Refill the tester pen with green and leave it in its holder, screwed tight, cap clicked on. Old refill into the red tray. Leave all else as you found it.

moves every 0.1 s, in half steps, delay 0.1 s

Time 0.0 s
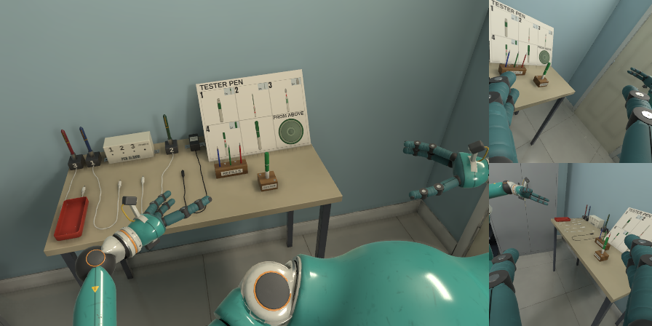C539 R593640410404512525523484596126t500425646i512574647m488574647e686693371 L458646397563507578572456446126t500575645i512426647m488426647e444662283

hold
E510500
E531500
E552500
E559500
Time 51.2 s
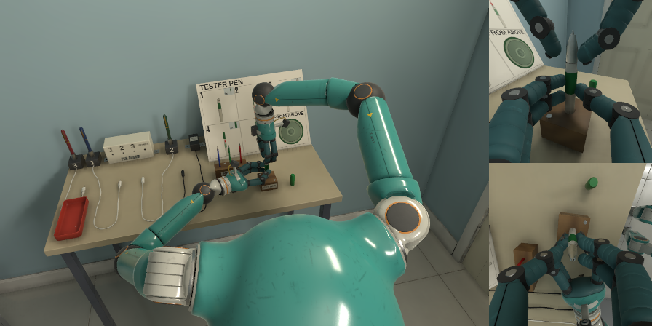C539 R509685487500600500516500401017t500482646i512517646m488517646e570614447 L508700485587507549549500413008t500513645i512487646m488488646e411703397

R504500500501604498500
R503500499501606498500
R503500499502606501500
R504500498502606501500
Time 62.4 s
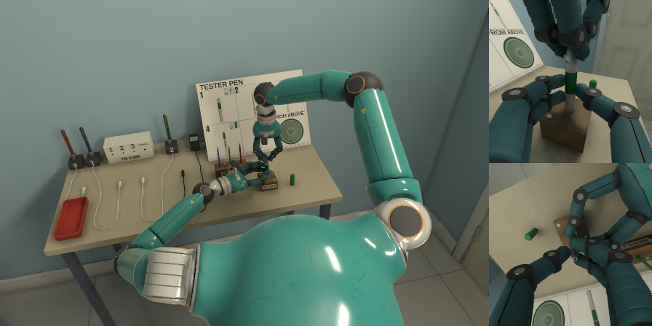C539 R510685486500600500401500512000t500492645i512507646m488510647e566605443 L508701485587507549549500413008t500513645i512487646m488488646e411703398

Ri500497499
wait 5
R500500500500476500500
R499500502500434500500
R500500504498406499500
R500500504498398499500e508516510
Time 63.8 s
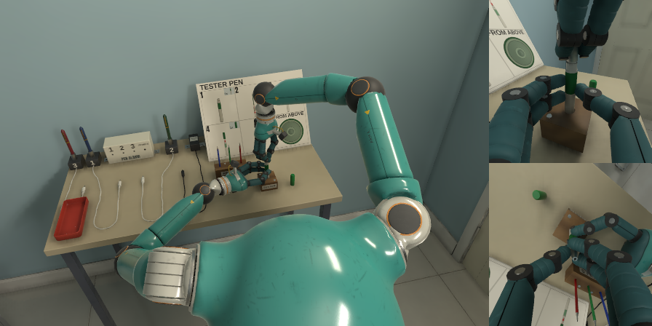C539 R509685487500600500447500415000t500492645i512506646m488509647e570612446 L508701485587507549549500413008t500513645i512487646m488488646e411703397

R496500500498394499500i500496498m500493497
R496500500500394500500
R496500500499396502500e504510505
R497500498498396499500
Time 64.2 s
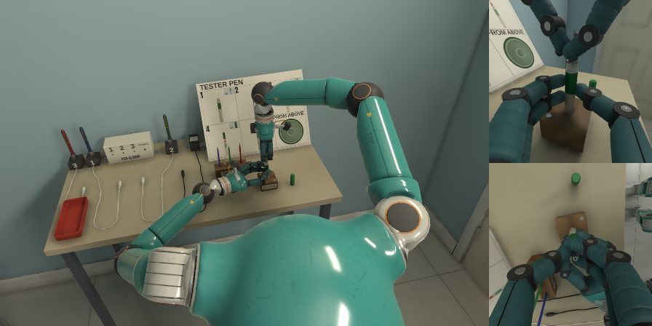C539 R509685488500600500532500405000t500493645i512504645m488509646e571615448 L508701485587507549549501413008t500513645i512488646m488488646e411703397

R496500495498394499500
R496500495498394499500
R498500496500396500500
R498500496499396502500
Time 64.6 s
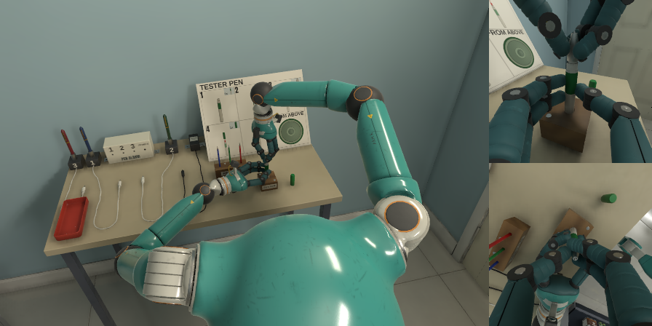C539 R508685487500600500590500457000t500493645i512503645m488509646e572619450 L508701485587507549549500413008t500513645i512488646m488488646e411703397

R500500496497394501500
R500500496498394499500e506508501
R500500496500396500500
R500500496500396500500
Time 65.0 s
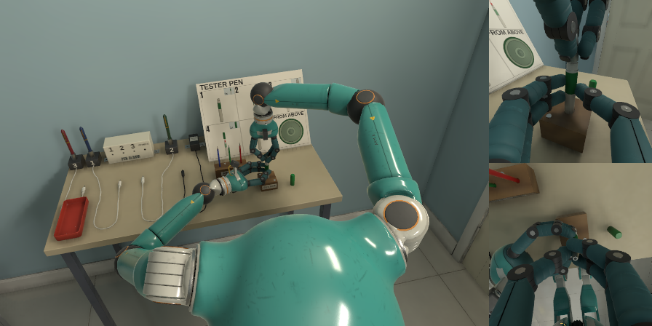C539 R508685486500600500597500525000t500493645i512503645m488509646e573622451 L508701485587507549549500413008t500513645i512488646m488488646e411703397

R502500497498394499500
R504500498498396499500
R504500498500396500500e511508502
R503500499500394500500
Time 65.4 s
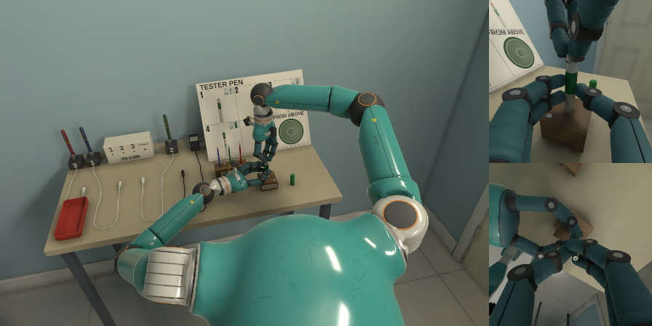C539 R508685485500600500550500587000t500493645i512503645m488509646e574625451 L508701485587507549549501413008t500513645i512488646m488488646e411703397

R503500499498394499500
R504500500498396499500
R503500502497396501500e506506501
R503500502497394501500
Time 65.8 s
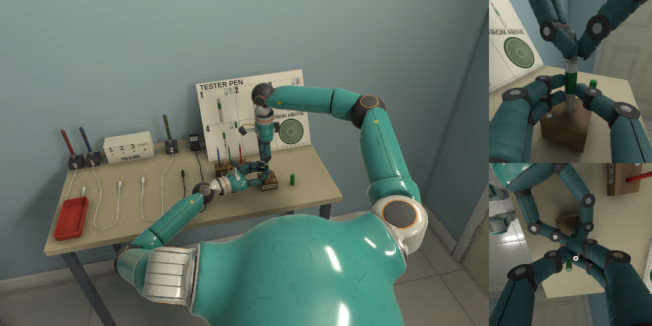C539 R509685485500600500472500596000t500493645i512503645m488509646e576627452 L508701485587507549549500413008t500513645i512487646m488488646e411703397

R502500501500420500500
R500502500500462500500
R500500500t500505498i500499500m500495498
Rt500504498i500500501
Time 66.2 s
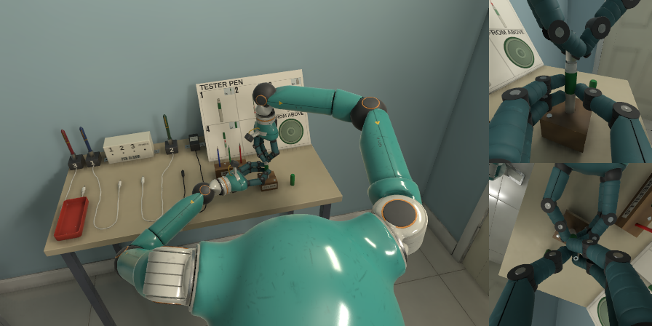C539 R510685486500600500431500573000t500493645i512503645m488509646e576628452 L508701485587507549549500413008t500513645i512487646m488488646e411703397

hold
Rt500503498i500501500m500496498
Rt500498500i500506501m500501500
Rt500492500i500511501m500505500
Rt500490501i500512502m500507500
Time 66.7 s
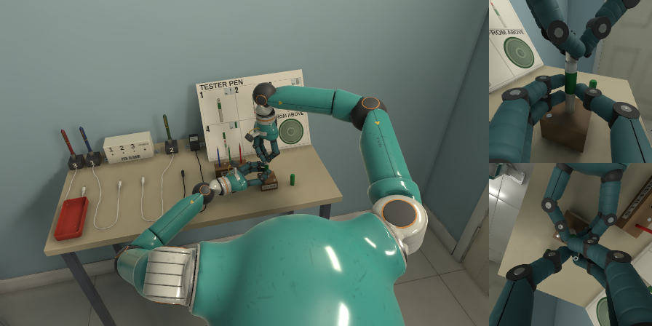C539 R510685486500600499432500573002t500490645i512506645m488511647e576628452 L508701485587507549549500413008t500513645i512487646m488488646e411703397

Ri500512502m500506500
Ri500510501m500505500 Lt500485494i500511496
Rt500499500i500504500m500502500
Ri500500499
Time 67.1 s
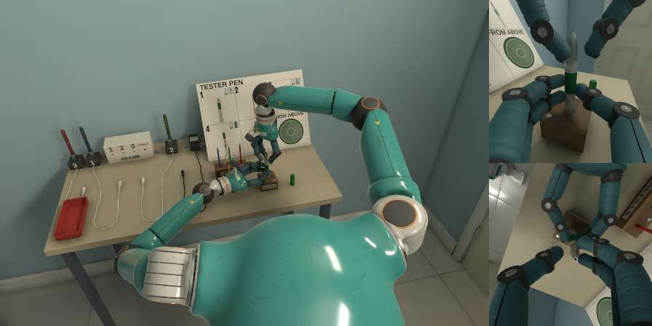C539 R510685486500600500432500573019t500482646i512519647m488517647e576628452 L508701485587507549549500413008t500513645i512487646m488488646e411703397

R498500499500524500500i500498500m500499500
R498500499500564500500
R497500498502592501500
R497500498503602499500e495488497
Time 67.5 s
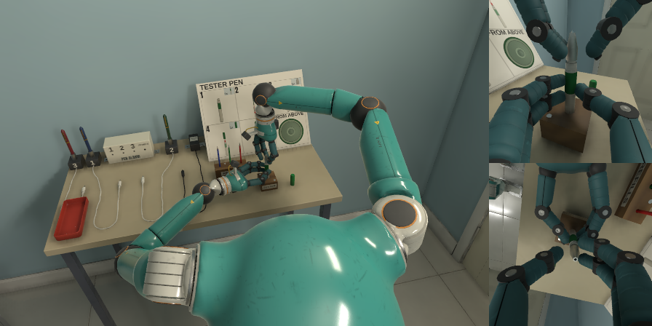C539 R509685485500600500467500594017t500483646i512517647m488517647e576627452 L508701485587507549549500413008t500513645i512487646m488488646e411703397

R497500501500602500500
R496500502500600500500e494486494
R497502501500602500500
R497498501502602501500
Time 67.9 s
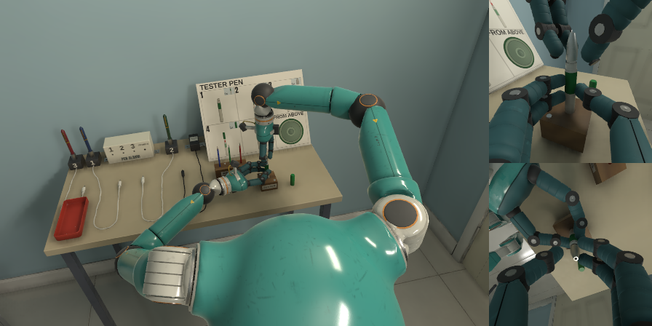C539 R508685485500600499551500586017t500483646i512517647m488517647e574624451 L508701485587507549549500413008t500513645i512487646m488488646e412703397

R496500502502602501500
R498500503502602501500e491482495
R498500503500602500500
R500498504500602500500
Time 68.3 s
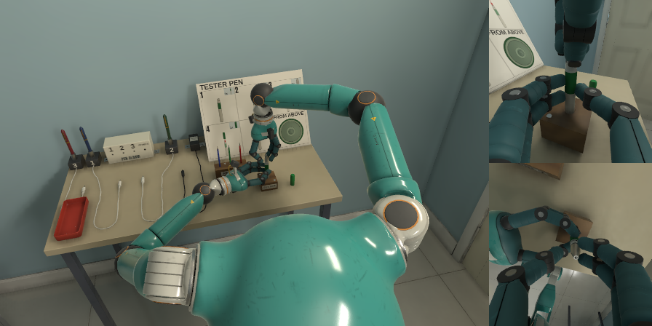C539 R508685486500600499594500535017t500483646i512517647m488517647e573621450 L508701485587507549549500413008t500513645i512487646m488488646e411703397

R500498504502602501500 L500500500
R501502503503602499500
R501500503500602500500
R501500503500602500500
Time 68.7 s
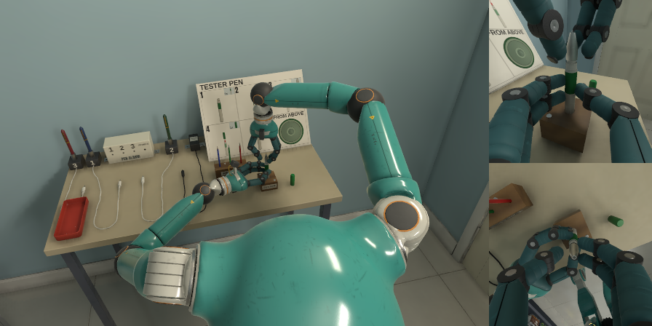C539 R508685487500600500587500451017t500483646i512517647m488517647e572619450 L508701485587507549549500413008t500513645i512487646m488488646e411703397

R502500504500602500500e492482493
R502500504502602501500
R503500502502602501500
R504500500500600500500
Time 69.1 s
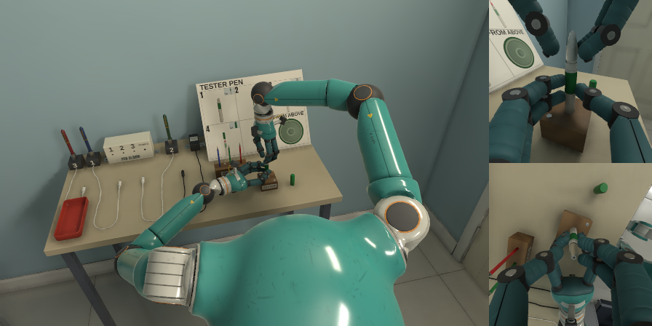C539 R508685487500600500537500407017t500483646i512517647m488517647e571616448 L508701485587507549549500413008t500513645i512487646m488488646e411703397

R504498500500578500500
R502500501500538500500
hold
hold
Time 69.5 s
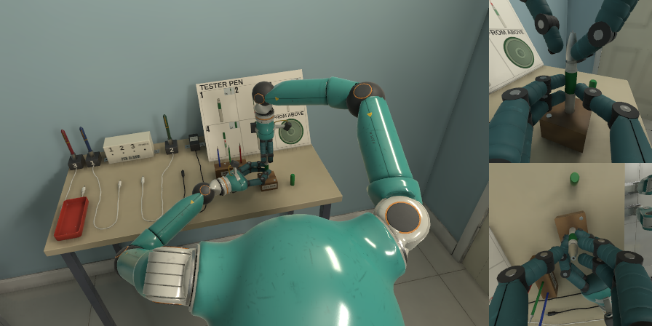C539 R509685487500600500502500400017t500483646i512517647m488517647e571615448 L508701485587507549549500413008t500513645i512487646m488488646e411703397

R502500504
R503500507
R501500505
hold
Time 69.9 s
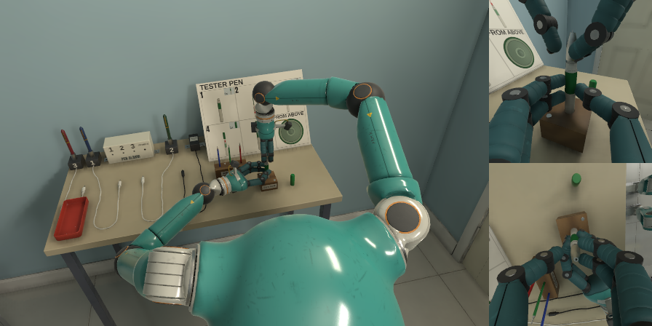C539 R509685488500600499502499400017t500483646i512517647m488517647e571615448 L508701485587507549549500413008t500513645i512487646m488488646e411703397

hold
Rt500503501i500497501m500497501
hold
hold
Rt500505500i500496500m500496500
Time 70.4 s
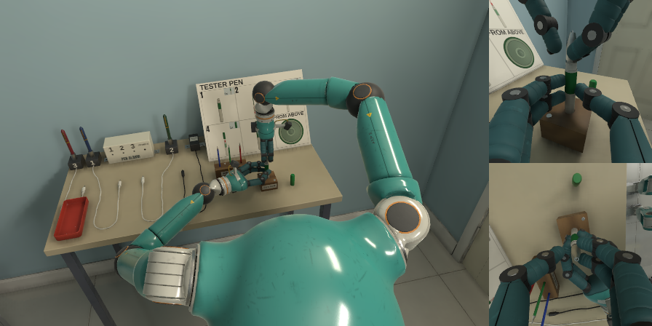C539 R509685488500600499502499400013t500485646i512515648m488515648e571615448 L508701485587507549549500413008t500513645i512487646m488488646e411703397

Rt500505499i500495499m500496499
Rt500505499m500495499
Rm500494498
Rm500494498
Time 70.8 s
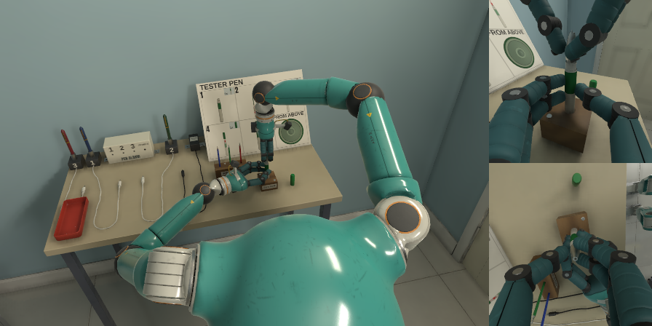C539 R509685488500600499502499400003t500490646i512510647m488512647e571615448 L508701485587507549549500413008t500513645i512487647m488488646e411703397

Rm500494498
Ri500498499m500494498
hold
Rt500502499
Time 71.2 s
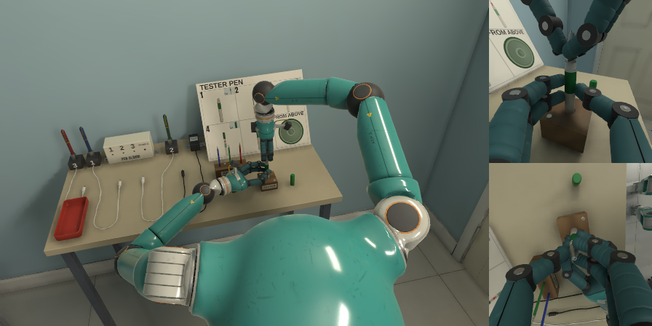C539 R509685488500600499502499400002t500490646i512510647m488509647e571615448 L508701485587507549549500413008t500512645i512487647m488487646e411703397

R500500500501494498500i500498499m500496498
R499500502500456500500
R496500500500416500500t500502499m500497499e501508503
R497500501500400500500
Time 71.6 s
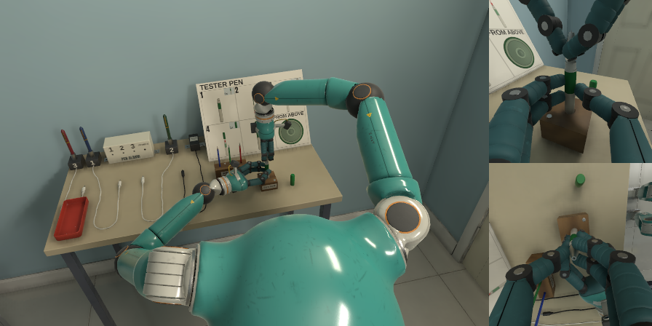C539 R509685488500600500525500403001t500491645i512510646m488509646e571616448 L508701485587507549549500413008t500512645i512487647m488487646e411703398

R497500498498396499500
R497500498498396499500
R498500496500396500500
R499500497500396500500
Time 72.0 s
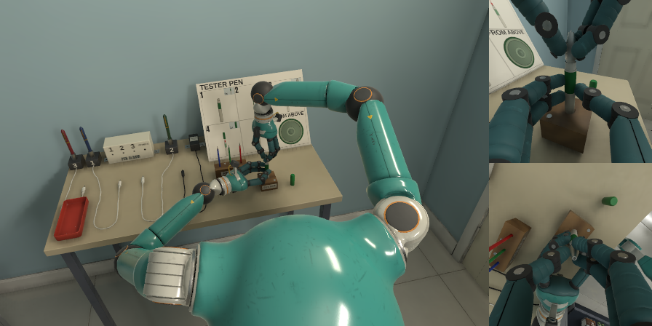C539 R508685488500600500586500450001t500491645i512510646m488509647e572620450 L508701485587507549549500413008t500512645i512487647m488487646e411703398

R499500497498396499500e503508502
R499500497498396499500
R500500496500396500500
R502500497499394502500
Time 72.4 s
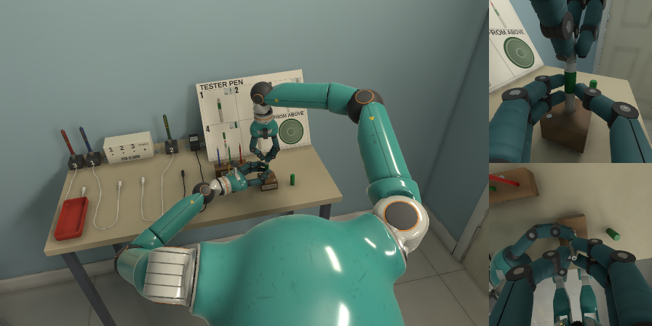C539 R508685487500600500597500526001t500491645i512509646m488509646e573622451 L508701485587507549549500413008t500512645i512487647m488487646e411703398

R502500497498396499500
R502500497498396499500e501506503
R502500497498396499500
R503500499500396500500
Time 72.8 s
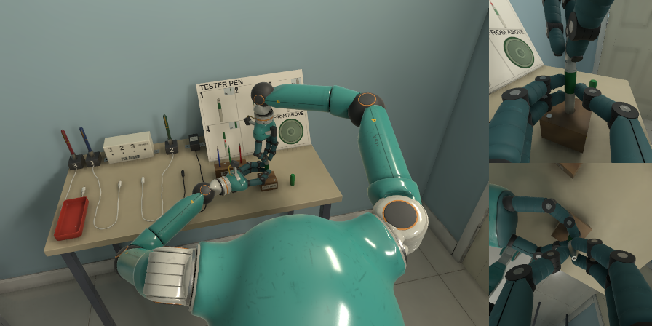C539 R509685486500600500541500591001t500491645i512509646m488509646e574624451 L508701485587507549549500413008t500512645i512487647m488487646e411703397

R504500500499396502500
R504498500498396499500
R504500500498396499500
R502500501500396500500t500501500i500501500e503506502
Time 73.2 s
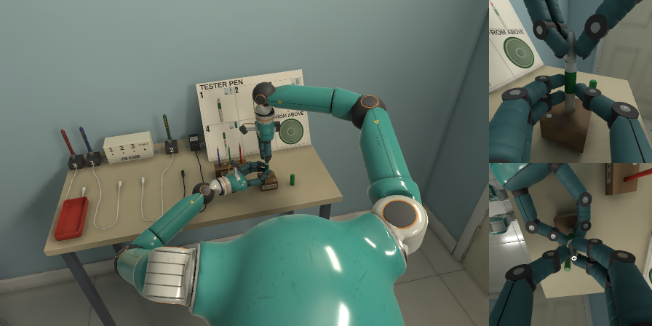C539 R510685486500600500463500593001t500490645i512509646m488509646e575628452 L508701485587507549549500413008t500512645i512487647m488487646e411703397

R502500504500404500500i500501501
R501496503500440500500
R500494500498480499500t500503500
R500492500500496500500t500503499
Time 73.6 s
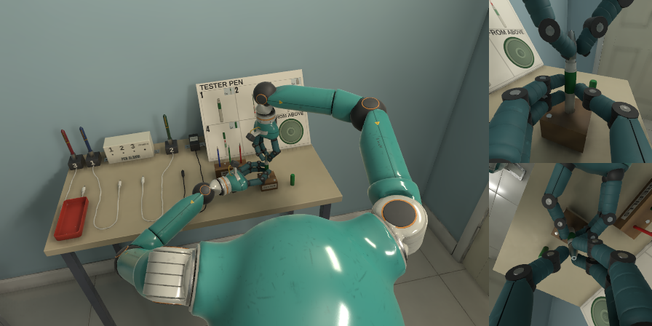C539 R510684487500600500425500566002t500490646i512510647m488508646e576628452 L508701485587507549549500413008t500512645i512487647m488487646e411703397

R500494500t500504499i500499500
hold
R500498500
hold
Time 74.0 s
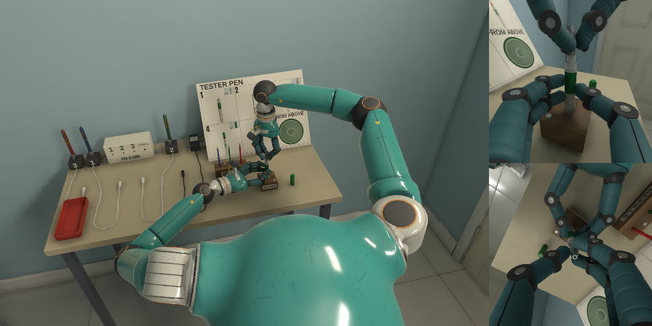C539 R510683487500600500425500566001t500491646i512511647m488508646e576628452 L508701485587507549549500413008t500512645i512487647m488487646e411703397

hold
R500484500 Lt500489495i500509497m500509497
R503466499 Lt500496499i500503499m500503499
R512456500 Lt500501500i500499500m500499500
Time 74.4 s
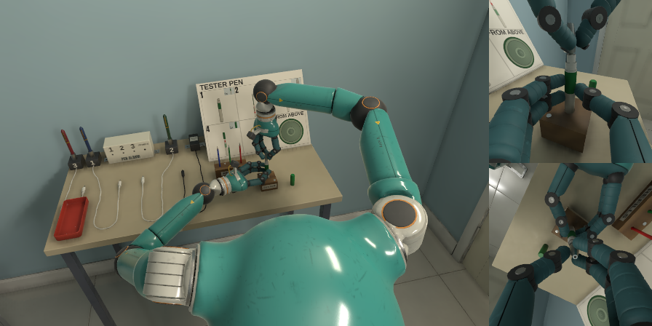C539 R510681487500600500425500566001t500492646i512511648m488508646e576626452 L508701485587507549549500413008t500513645i512487647m488487647e411703397

R523458500 Lt500502500i500498500m500498500
R545462499 Lt500503500i500497500m500497500
R566470499 L498498499t500504500i500496500m500496500
R583480501498500499500e570486484 L485488491500502504500t500510500i500491500m500491500
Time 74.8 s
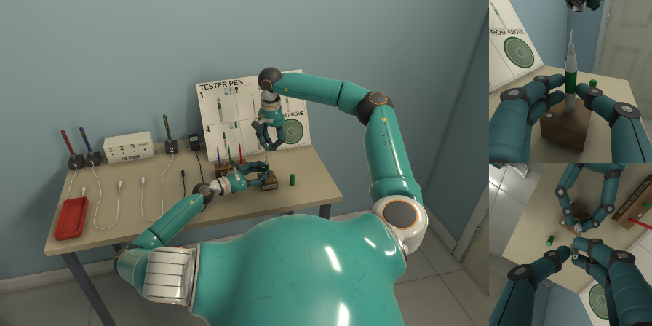C539 R518672486500600500425500566001t500492646i512511648m488508646e584622450 L508701485587507549549500413014t500516646i512484647m488484647e411703397

R588488501498506499500 L472478484504502509500
R556494500500532500500 L475474483507504516500
R517498499500560500500 L485472486507506523500
R500500500500572500500 L493470491510506529500
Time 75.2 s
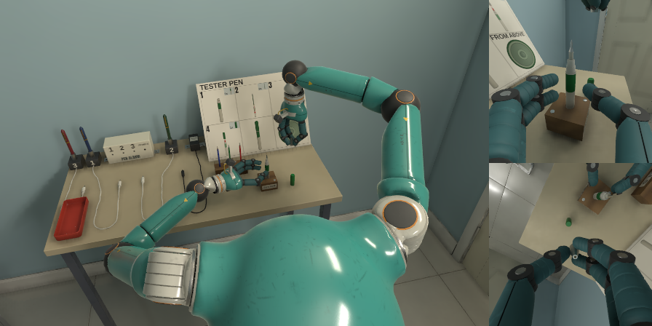C539 R532669486500600500442500582001t500492646i512511648m488508646e594621447 L503696482587515547546509412031t500525646i512476647m488476647e403693398

R499500502500576500500 L498470496513508533500
R502500501500574500500e498488496 L500472496511508532500
R503500499499568502500 L501472494511508532500
R505500499498544515500 L500470496513508533500
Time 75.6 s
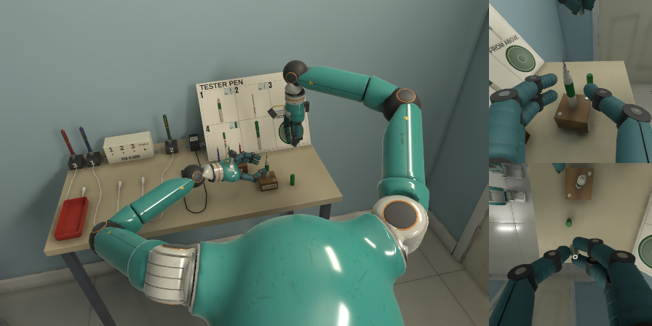C539 R532669486500600499488501599001t500492646i512511648m488508646e594619446 L502690481584530545538526411032t500525646i512476647m488476647e398677404

R512502500500516528500 L502470497512508535500
R519502500500502535500 L503472495512508535500
R517502499499498537500 L502470497513508533500
R516502500499498537500 L500472496513508533500
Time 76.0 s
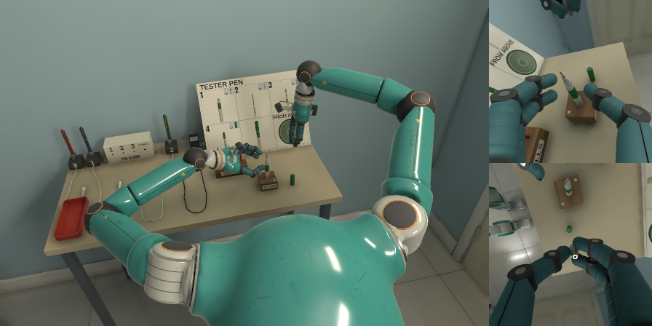C539 R534670486479598500501500600001t500492646i512511648m488508646e608623442 L502684480577547544524543413032t500525646i512476647m488476647e399666409

R513502501501500533500 L500474496511506532500e509446520
R509500501501500522500 L501484498505504519500
L501494498501502505500
hold
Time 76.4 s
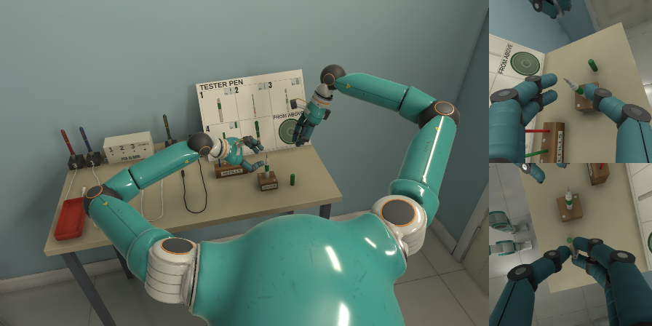C539 R536670486460592500501500600001t500492646i512511648m488508646e616627439 L502680479569557544512551415032t500525646i512476647m488476647e400658412

hold
R507500500499500513500 L516516516t500495500i500505500m500505500
R514502499499500530500 L531530530t500494500i500506500
R519504500499500537500 L532530528t500494500i500506500m500505500
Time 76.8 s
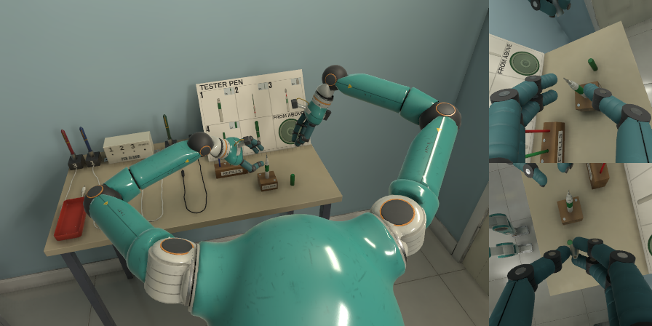C539 R537669486453588500501500600001t500492646i512511648m488508646e620629436 L503682482569557544512551415028t500523646i512478647m488478647e404661414

R514502499500500535500 L524522519t500495499i500504499m500503499
R507500500501500522500 L513512510t500499500m500502500
Li500501500
hold
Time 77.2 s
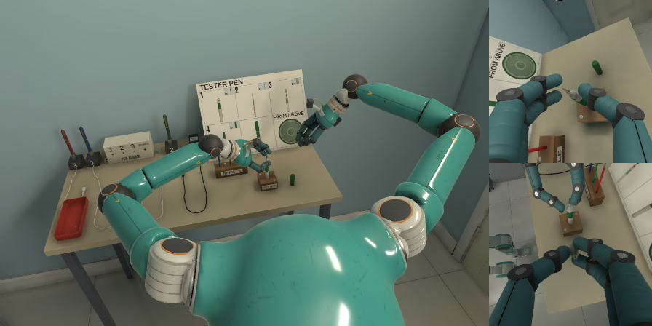C539 R539669486437577501501500600001t500492646i512511648m488508646e627632432 L508686485569557544511551415019t500518646i512483646m488482646e407663417

hold
Lt500493500m500505500
Lm500506500
Lt500492500m500506500
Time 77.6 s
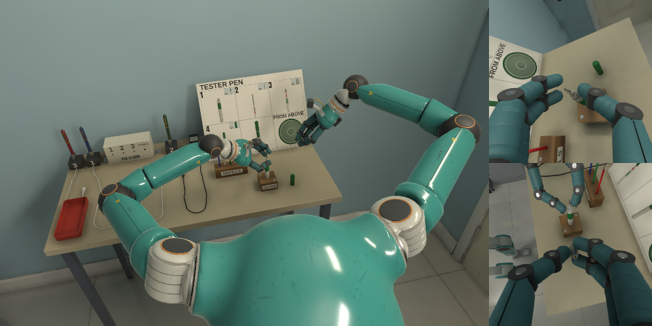C539 R539670486437577501501500600001t500492646i512511648m488508646e627633432 L508686485569557544512552415012t500514646i512483647m488486647e407663417

Lm500507499
Lm500507499
Lm500505499
hold
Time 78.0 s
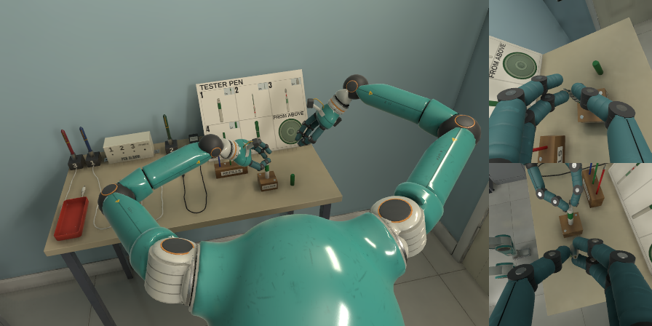C539 R539670486437577501501500600001t500492646i512511648m488508646e627633432 L508686485569557544512551415005t500510646i512483647m488492646e407663417

Lt500499499m500503499
Lt500498499m500504498
Lt500497498m500505497
Lm500505497
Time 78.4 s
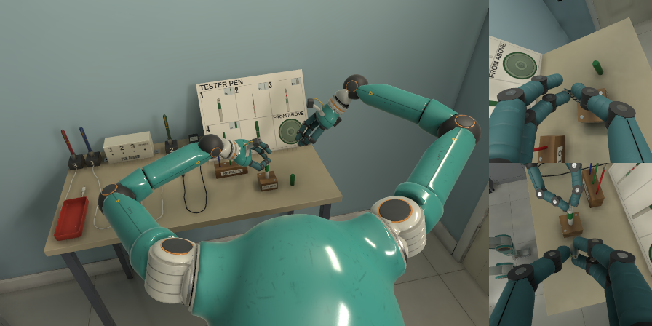C539 R539670486437577501501500600001t500492646i512511648m488508646e627632432 L508686485569557544512551415004t500509645i512483647m488494645e407663417

hold
R501500498499500502500 L500496500t500497499
R507502500498500515500 L500480500
R512504500499500530500 L500458500
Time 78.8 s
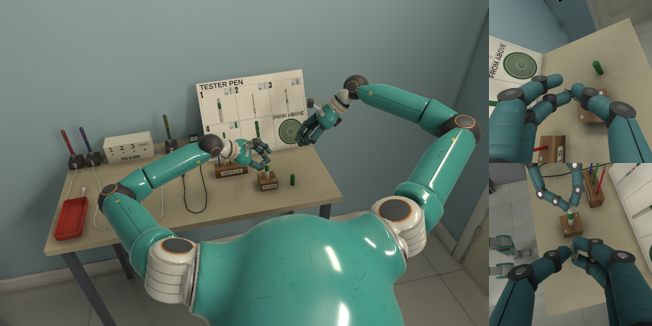C539 R540670486431572500501501600001t500492646i512511648m488508646e628634431 L508683485569557544512551415004t500509645i512483647m488494645e407662417

R517504499500500535500e536518468 L501438498
R514502499501500533500e529512471 L501424498
R509500501501502522500e515510486 L500416500
L497420498
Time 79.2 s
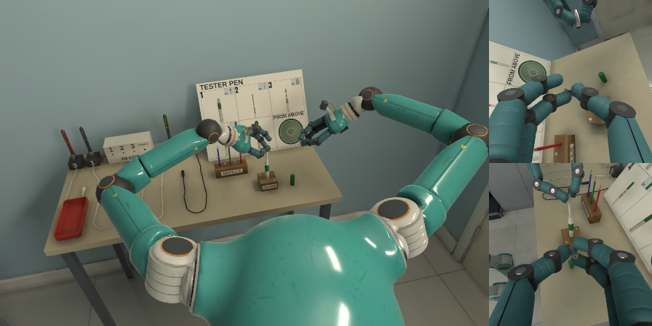C539 R542670486419558501501500600001t500492646i512511648m488508646e634637426 L508669485569557544512551415004t500509645i512483647m488494645e408654419

L486424496503494499500
L471442494503486499500
L450464491505480496500
L427486489507474497500
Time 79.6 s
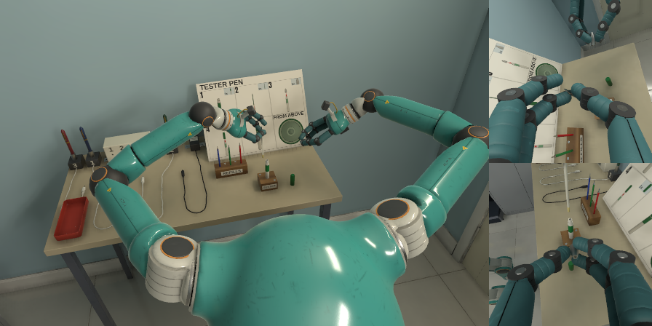C539 R542670486418558501501500600001t500492646i512511648m488508646e634637426 L499655484564555554523554419004t500509645i512483647m488494645e403647415

L413502490508472498500
R500500500 L405508492508474495500e440494429
L398514495507476497500
L398514495505478499500
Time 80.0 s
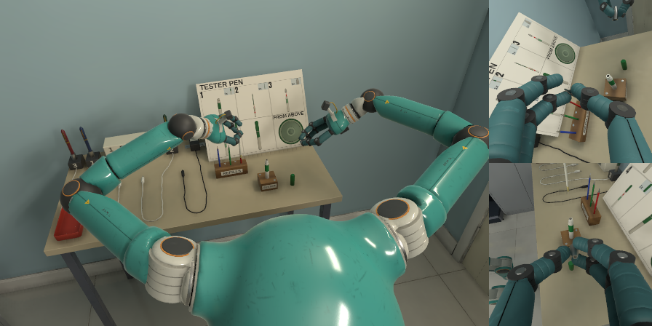C539 R542670486418558501501500600001t500492646i512511648m488508646e634637426 L477657483553550569539557428003t500509645i512483647m488494645e390645400

L398516495505478499500
L398514495507478497500
L397514497507478497500
L397514497504478498500
